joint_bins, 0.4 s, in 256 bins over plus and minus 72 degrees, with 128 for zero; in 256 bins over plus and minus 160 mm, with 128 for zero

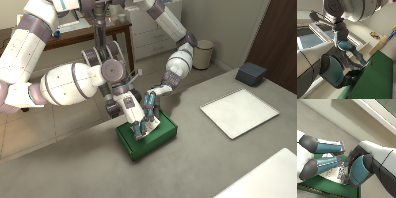R joints 69 50 -59 126 26 -90 73, 636 -172 870, 1 -1 -100, 98 -17 1, 30, tips 21 33 153, 30 83 155, 6 83 155. L joints 52 38 -58 112 -112 -1 136, 638 -99 887, 60 -62 -51, -8 59 -81, 29, tips 22 -31 154, 29 -81 155, 6 -81 154. Torso joints 456. Base. Camera 1005 -344 1420, -61 39 -69, 58 82 -5

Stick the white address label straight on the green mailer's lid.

128 128 128 128 128 128 128 70 128 128 128 128 129 128 128 128 128 127 127 130 129 128 130 127 68 128 127 128 128 128 128 128 128 128 128 128 128 128
